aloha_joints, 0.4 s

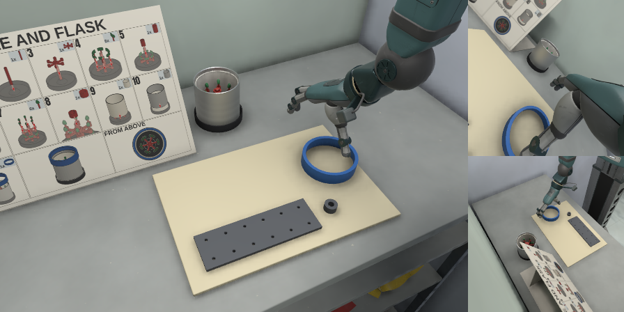R joints -3 49 126 -32 0, 521 40 85, 0 0 -100, 100 5 0, 96, tips 15 -28 114, 21 122 114, 4 123 115. Torso joints 817. Base. Camera 131 447 573, 61 -34 -72, -50 -87 -1
[-0.053, 0.859, 2.197, -0.562, 0.004, 1.00, 0.015, -0.028, 0.114, 0.021, 0.122, 0.114, 0.004, 0.123, 0.115, 0.817, 0.000, 0.000, 0.000]

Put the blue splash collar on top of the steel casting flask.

[-0.015, 0.940, 2.233, -0.675, 0.002, 1.00, 0.015, -0.028, 0.113, 0.021, 0.122, 0.114, 0.004, 0.123, 0.115, 0.817, 0.000, 0.000, 0.000]
